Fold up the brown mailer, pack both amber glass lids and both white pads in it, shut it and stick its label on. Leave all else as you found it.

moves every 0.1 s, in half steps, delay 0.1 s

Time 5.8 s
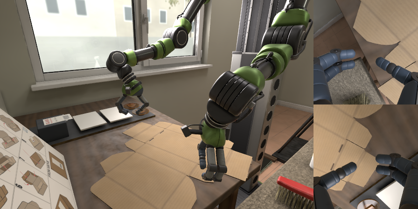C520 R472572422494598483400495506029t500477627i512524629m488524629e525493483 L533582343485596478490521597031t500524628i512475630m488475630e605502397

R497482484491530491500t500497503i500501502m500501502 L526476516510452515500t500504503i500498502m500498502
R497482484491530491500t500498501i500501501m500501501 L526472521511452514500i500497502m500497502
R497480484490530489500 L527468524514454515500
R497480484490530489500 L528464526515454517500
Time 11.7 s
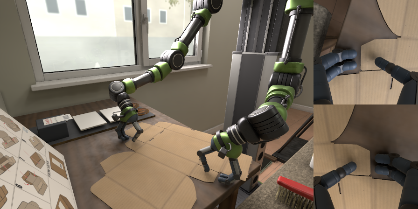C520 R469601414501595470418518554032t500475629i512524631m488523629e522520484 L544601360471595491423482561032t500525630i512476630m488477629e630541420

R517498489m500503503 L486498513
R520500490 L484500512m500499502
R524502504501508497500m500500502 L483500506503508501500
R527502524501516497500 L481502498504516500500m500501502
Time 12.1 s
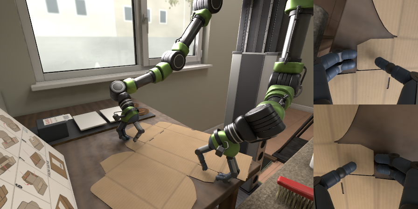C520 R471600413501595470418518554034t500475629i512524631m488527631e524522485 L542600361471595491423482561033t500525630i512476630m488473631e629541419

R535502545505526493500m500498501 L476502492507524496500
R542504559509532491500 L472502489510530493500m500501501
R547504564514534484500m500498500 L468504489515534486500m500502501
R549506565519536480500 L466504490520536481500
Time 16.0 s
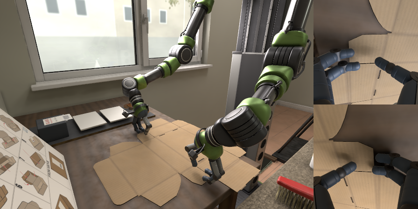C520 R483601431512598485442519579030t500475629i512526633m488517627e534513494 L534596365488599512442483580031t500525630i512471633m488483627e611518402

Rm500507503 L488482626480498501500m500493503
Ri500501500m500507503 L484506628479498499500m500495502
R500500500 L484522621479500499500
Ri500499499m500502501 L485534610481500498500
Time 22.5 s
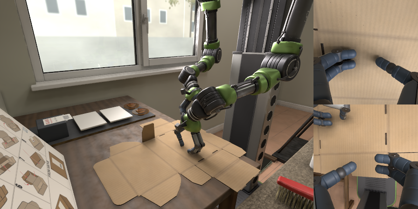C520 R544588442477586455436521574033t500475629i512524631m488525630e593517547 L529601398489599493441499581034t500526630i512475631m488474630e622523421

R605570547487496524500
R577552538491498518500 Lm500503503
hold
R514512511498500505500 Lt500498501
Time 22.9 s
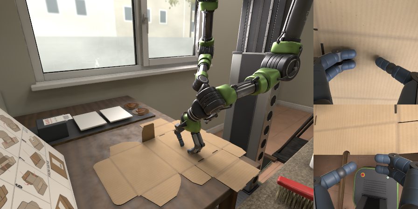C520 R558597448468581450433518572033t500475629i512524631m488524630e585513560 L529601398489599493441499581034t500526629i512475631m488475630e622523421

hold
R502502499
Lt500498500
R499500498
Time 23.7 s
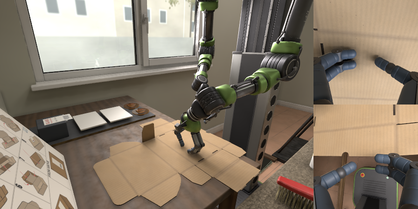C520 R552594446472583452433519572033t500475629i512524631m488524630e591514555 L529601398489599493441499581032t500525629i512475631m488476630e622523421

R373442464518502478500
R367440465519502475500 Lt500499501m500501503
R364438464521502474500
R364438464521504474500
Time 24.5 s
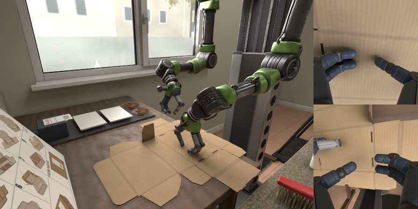C520 R511577434496595470441521577033t500475629i512524631m488524630e572524517 L529601398489599493441499581032t500525629i512475631m488476630e622523421

R373544482519498480500
R383576488518498482500
R394592492514496484500
R408596494514496487500
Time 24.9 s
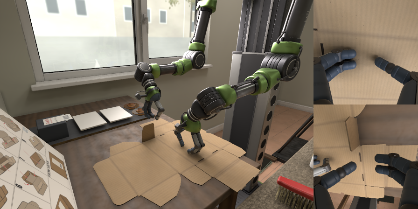C520 R491587432507598480442520579033t500475629i512524631m488524630e549520502 L529601398489599493441499581032t500525629i512475631m488476630e622523421

R431588496510496488500 Lt500501502
R462572496
R489554492 Lm500499504
R508534485
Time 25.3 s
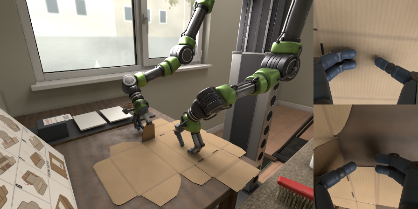C520 R483599431512598484442520579033t500475629i512524631m488524630e534513494 L529601398489599493441499581032t500525629i512475631m488476630e622523421

R515514480
R515492481
R513476485 Lt500502502
R510462488
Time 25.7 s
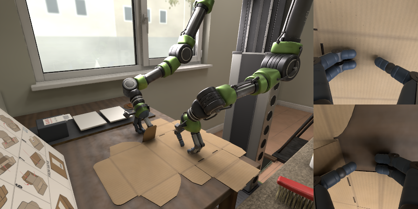C520 R485600428512598484441520579033t500475629i512524631m488524630e534513493 L529601398489599493441499581032t500525629i512475631m488476630e622523421

R509456487496500497500
R512454483493500495500 Lt500502501
R515456481488500490500 Lt500503501
R518458478485500487500 Lm500498504
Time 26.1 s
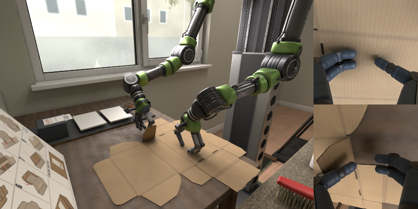C520 R487593426514597481442524578033t500475629i512524631m488524630e537515494 L529601398489599493441499581032t500525629i512475631m488476630e622523421

R519460475482500486500
R522466472482500486500 Lt500502502
R524472468482500486500
R527478465482500486500 Lm500497504
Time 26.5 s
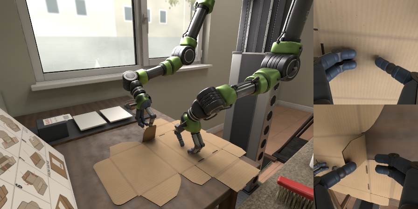C520 R490587421521594472444535575033t500475629i512524631m488524630e538515495 L529601397489599493441499581033t500525629i512475631m488476630e622523421

R528482462480500490500
R532488460475500499500
R534500459472500507500 Lm500496505
R535516458474500510500
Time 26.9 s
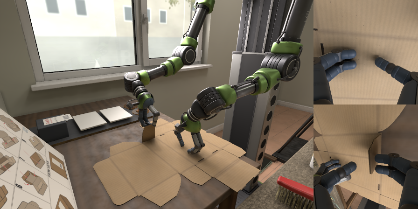C520 R495585415524589461445545570033t500475629i512524631m488524630e540516495 L529601398489599493441499581032t500525629i512475631m488476630e622523421

R534534459482500509500
R529550464493500508500 Lt500503503
R524560471503502510500
R517560476510502511500
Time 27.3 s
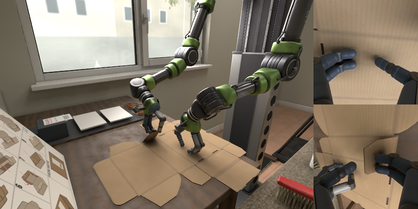C520 R500591408519587455443547567033t500475629i512524631m488524630e541516493 L529601398489599493441499581032t500525629i512475631m488476630e622523421

R514552482512502510500 Lm500496505
R510536488m500501501 Lt500504502
R505508496 Lm500495505
R498464505 L505518502
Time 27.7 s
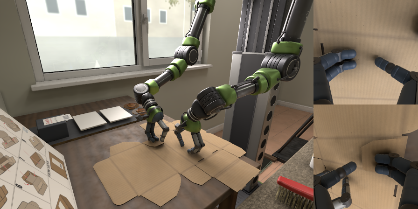C520 R501597406515590459441541570032t500475629i512524631m488524630e541515491 L529601398489599493441499581032t500525630i512475631m488476630e622523421

R494426514
R485396525504500503500 Lt500504502
R492392539505502506500
R520410559506506513500
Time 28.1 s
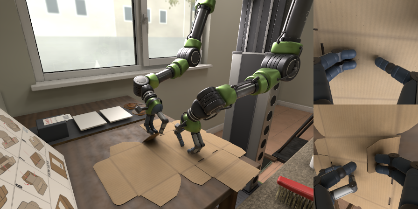C520 R500584409513591461441539571033t500475629i512524631m488525631e546518496 L529601398489599493441499581032t500525629i512475631m488476630e622523421

R554434578506510517500 Lm500494505
R582456591505512520500
R599472594504510522500
R607488592502510523500 Lt500505502
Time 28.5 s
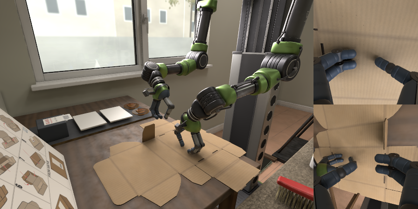C520 R509575422502593463441531575033t500475629i512524631m488525631e565524511 L529601398489599493441499581032t500525629i512475631m488476630e622523421

R613506585499508525500
R615526577496504524500 Lm500493505
R617544567493500526500
R617558557488498526500
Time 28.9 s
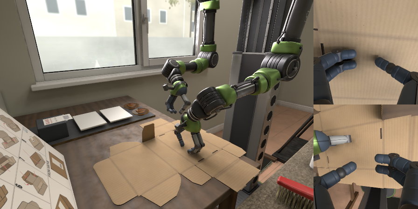C520 R527578435488592462440524576033t500475629i512524631m488525631e585523529 L529601398489599493441499581033t500525629i512475631m488476630e622523421

R617568552486498527500
R615572549485496525500
R613572549487496524500
R609570549487496524500 Lm500492505
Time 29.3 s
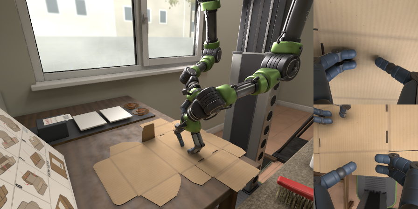C520 R546589442476586455435520574033t500475629i512524631m488525631e593517548 L529601398489599493441499581033t500525629i512475631m488476630e622523421

R598564546489496523500
R566546535 Lt500505503
R535526521495498509500
R511510508497500504500
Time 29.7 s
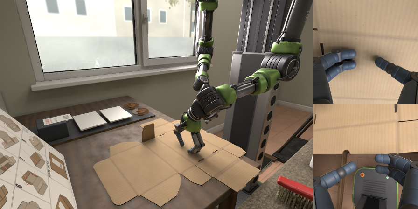C520 R558597448468581450432517572033t500475629i512524631m488525631e585513561 L529601398489599492441499581033t500525629i512475631m488475630e622523421

hold
hold
hold
R469484486504500494500
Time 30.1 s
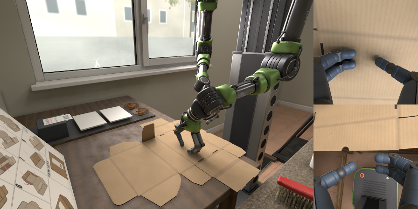C520 R558597449468580450432517572033t500475629i512524631m488525631e584513561 L529601398489599493441499581033t500525629i512475631m488475630e622523421

R436468478509500487500
R404452467513502480500 Lt500506503
R383446466516502479500
R372442465517504476500
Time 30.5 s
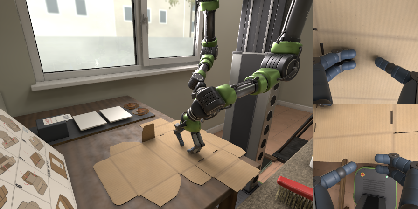C520 R547591444475585454434520573033t500475629i512524631m488525631e594516549 L529601398489599493441499581033t500525630i512475631m488475630e622523421

R367440465519504475500
R365440466521502474500 Lt500506502
R364438464521502474500
R364440464521502474500
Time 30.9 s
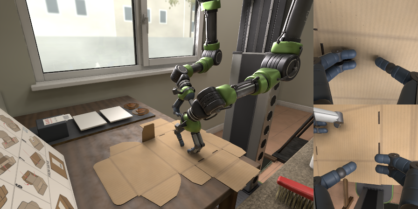C520 R526582438486592463438521575033t500475629i512524631m488525631e586523529 L529601398489599493441499581033t500526629i512475631m488476630e622523421

R363448465521502474500
R364474468520502477500
R368514475520500477500
R376554483519498480500 Lt500505503m500492506
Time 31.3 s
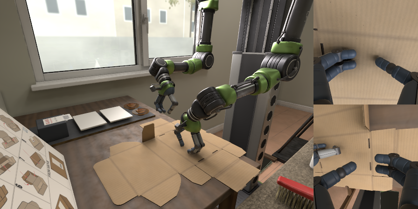C520 R505577433499596473441521578033t500475629i512524631m488525631e565524512 L529601398489599493441499581033t500526629i512475631m488476630e622523421

R383582488517496481500
R398594492514496484500
R412594494514496487500
R437584495
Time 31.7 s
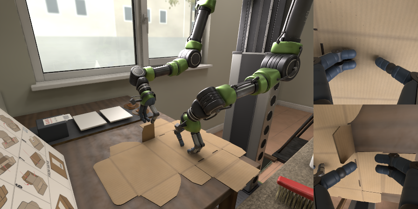C520 R487591431510598482442520579033t500475629i512524631m488525631e542518499 L529601398489599493441499581033t500526629i512475631m488475630e622523421

R467570496506498495500 Lm500491506
R494550492
R510530484
R515508480
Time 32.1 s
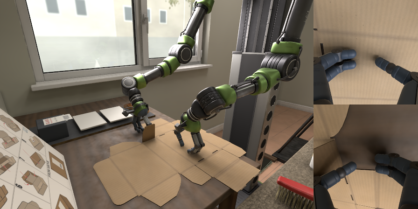C520 R483601430512598484442520579033t500475629i512524631m488525631e533512493 L529601398489599493441499581033t500526629i512475631m488475630e622523421

R514488482
R511472486
R510462488497500499500
R511456486495500498500
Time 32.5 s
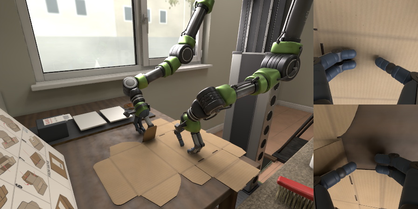C520 R485598428512598484442520579033t500475629i512524631m488525631e535514493 L529601398489599493441499581033t500526629i512475631m488475630e622523421

R514454482492500493500
R517456481488500490500
R517458476485500487500
R520462472482500486500
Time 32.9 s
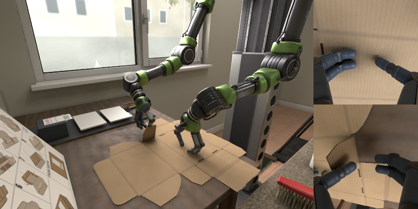C520 R488591424516596479443527577033t500475629i512524631m488525631e537515494 L529601398489599493441499581033t500526629i512475631m488475630e622523421

R521466470482500486500
R524472468480500487500
R527478465480500487500
R531484463478500491500
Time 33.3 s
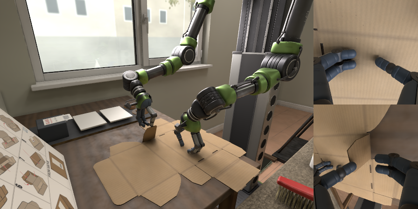C520 R491585419523592469445539574033t500475629i512524631m488525631e538515494 L529601398489599493441499581033t500526629i512475631m488475630e622523421

R533490462473500500500
R534504461472500507500
R535520458476500510500
R532538460485500510500
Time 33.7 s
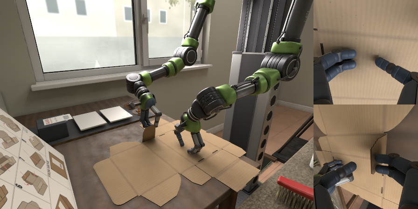C520 R497585412522587457444548568033t500475629i512524631m488525631e541516495 L529601398489599493441499581033t500526629i512475631m488475630e622523421

R527554465496500511500
R522560472505502511500
R517560476512502510500m500500499
R514548482512502510500
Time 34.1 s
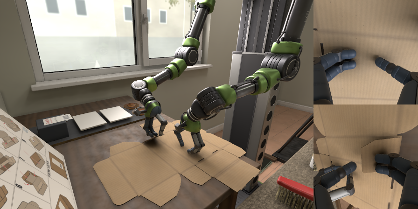C520 R500594407517588457442545568033t500475629i512524631m488524630e541516492 L529601398489599493441499581033t500526629i512475631m488475630e622523421

R508534489 Lm500490507
R504500498
R496456506500500500500m500500501
R492418515500500500500m500501502
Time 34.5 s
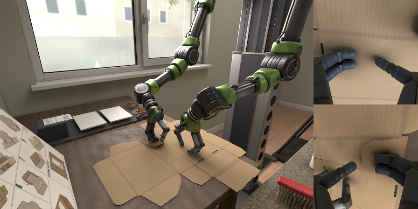C520 R501596406515590460441541570033t500475629i512524631m488524630e542516492 L529601398489599493441499581033t500526630i512475631m488475630e622523421

R484392526504500503500
R499394543506504508500 Lt500504504
R527412565506506513500
R562438581506510517500 Lt500505503
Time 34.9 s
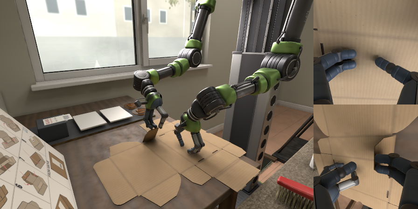C520 R500580412511592461441537572033t500475629i512524631m488525631e550520499 L529601398489599493441499581033t500525630i512475631m488475631e622523421

R587460591505510520500
R601476593504510522500
R609492591502510523500 Lt500505502m500491506
R613510585499508525500
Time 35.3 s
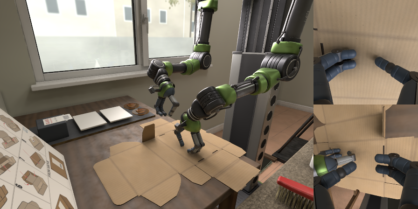C520 R515575427497593463441528576033t500475629i512524631m488525631e571524516 L529601398489599493441499581033t500525630i512475631m488475631e622523421

R616530575494504525500
R616548564491500527500
R616562555488498526500 Lm500490506
R616568550485496525500 Lm500490505
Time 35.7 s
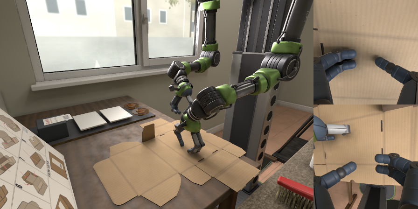C520 R533581437484590460439523576033t500475629i512524631m488525631e589521535 L529601398489599493441499581033t500526630i512475631m488475631e622523421

R615572549485496525500 Lt500505501
R613572549485496525500
R609572549487496524500
R593562544490498520500
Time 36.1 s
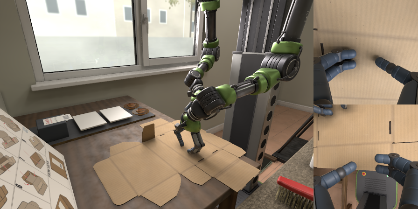C520 R551592444473584452434520573033t500475629i512524631m488525631e591515554 L529601398489599493441499581034t500526629i512475631m488475630e622523421

R560542531494498514500
R528522517
hold
Lt500503502
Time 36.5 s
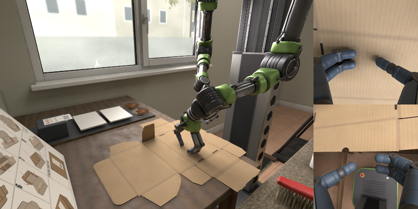C520 R558597449468580450432517571033t500475629i512524631m488525631e584513561 L529601398489599492441500581034t500527629i512475631m488475630e622523421

hold
Lm500491506
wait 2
R498500496
Lt500502502m500492506
hold
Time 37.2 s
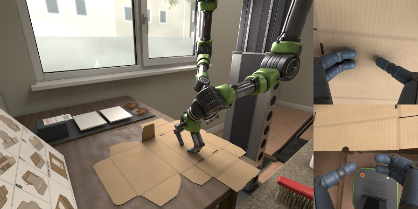C520 R558597448468580450432518571033t500475629i512524631m488525631e584513561 L529601398489599492441499581034t500526630i512475631m488475630e622523421

hold
R496528495
R492552493
R482566486
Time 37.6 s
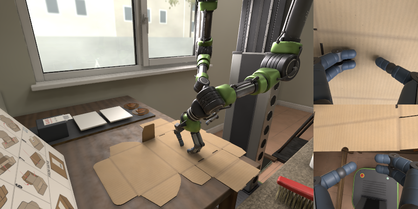C520 R558601448468580450432518571033t500475629i512524631m488525631e584514559 L529601398489599493441499581034t500526630i512475631m488475631e622523421

R474556479
R472518478
R474476479 Lt500501501m500493505
R474446479
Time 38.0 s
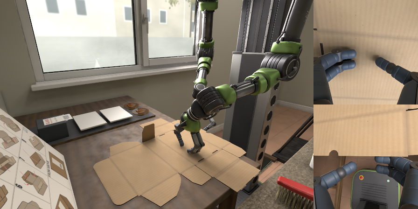C520 R554606445468580450432518572033t500475629i512524631m488525631e586516553 L529601398489599493441499581034t500526630i512475631m488475631e622523421

R470432475
R463430469
R456434464
R448444457505498496500
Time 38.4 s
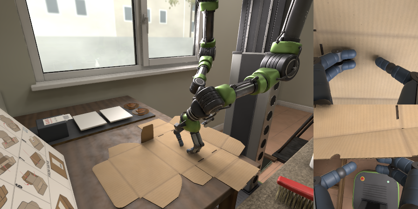C520 R549596442468580450433518572034t500475629i512527631m488525631e589516552 L528601398489599492441499581034t500526630i512475631m488475631e621523420

R441456451510498488500i500497499 Lm500494505
R435470449518498478500i500497499
R433484450524498471500
R437498453526498467500
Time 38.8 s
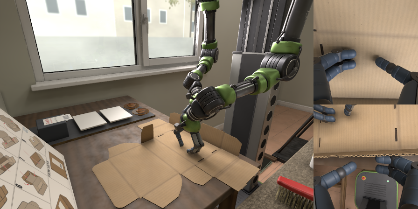C520 R541590435476586455434520573033t500475629i512524629m488525631e588520541 L528601398489599492441499581034t500526630i512475631m488475631e621523420

R444508458526498467500i500498501
R459510471520500477500 Lt500500501
hold
R504496503498500505500i500501502
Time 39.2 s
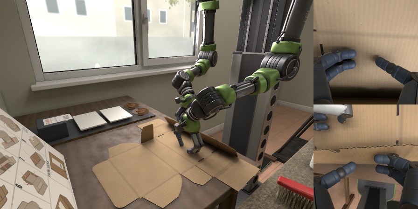C520 R534592430489593465437521575032t500475629i512522629m488525631e581523528 L528601398489599493441499581034t500526630i512475631m488475631e622523421

R527488518487500520500
R546488531478498528500i500503502 Lm500494505
R555494540476500532500
R562506545477500531500i500503501
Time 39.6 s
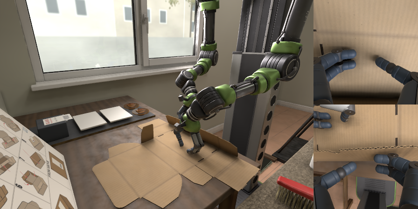C520 R539590434478588457434519573033t500475629i512523631m488525631e587521538 L528601398489599493441499581034t500526630i512475631m488475631e621523420

R563516547482500527500 Lt500499500
R547518537486500518500
R527512523
Ri500500499
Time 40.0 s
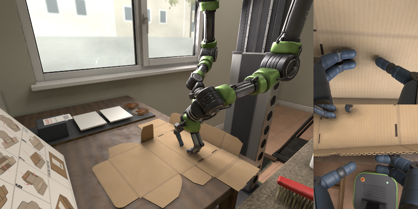C520 R547592440468580450433518572034t500475629i512525631m488525631e589517550 L528601398489599492441499581034t500526630i512475631m488475631e621523420

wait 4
Lm500495505
R502500499
hold
hold
hold
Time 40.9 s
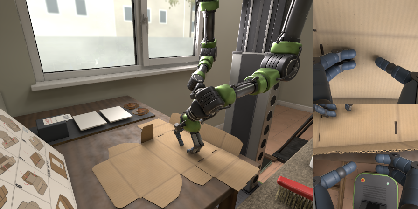C520 R547593440468580450432518571033t500475629i512525630m488525631e589516551 L528601398489599492441500581034t500526630i512475631m488475631e621523420

R477510531511498490500t500493500i500506500m500506499
R451520559520498481500 Lt500499501
R430524576525498474500m500505500
R424522573524496477500
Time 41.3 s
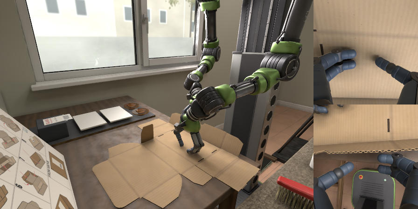C520 R542595447474586455433518572045t500468629i512530631m488530630e596517545 L528601398489599492441500581034t500526630i512475631m488475631e621523420

R431508545514490489500 Lt500499500
R442494513504482500500
R462490494499472512500
R479490488500464518500
